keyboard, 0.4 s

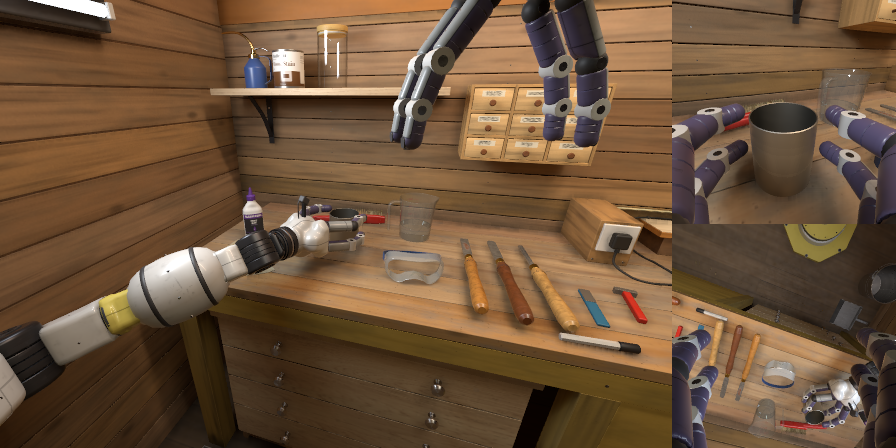R 210 43 434, 0 100 0, -100 0 -8, 202, tips 29 -117 235, 29 116 235, -29 116 235, -29 -116 235. L 21 379 910, 62 9 78, 78 0 -62, 113, tips 29 70 234, 29 -68 235, -29 -68 235, -29 68 235. Camera 463, 0 39 92, 100 0 0

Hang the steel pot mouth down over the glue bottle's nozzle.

L> f22 w2 z7
